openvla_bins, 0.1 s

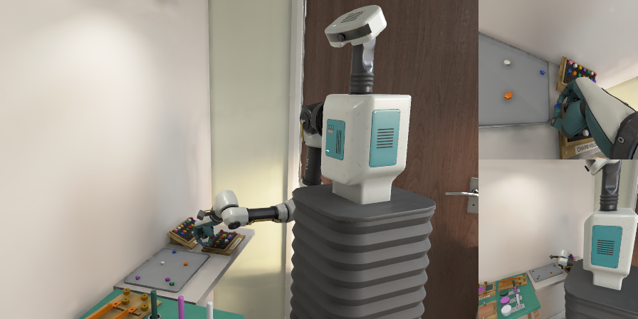R -136 324 1386, -3 98 22, -72 -17 67, 3, tips 17 33 106, 18 58 108, 6 44 69, -10 40 62, -22 39 56. Base. Camera 1445, 0 -98 -19

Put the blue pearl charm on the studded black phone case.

135 125 141 128 124 127 2 128 128 128 128 128 128 128 128 128 128 128 128 128 128 128 128 128 128
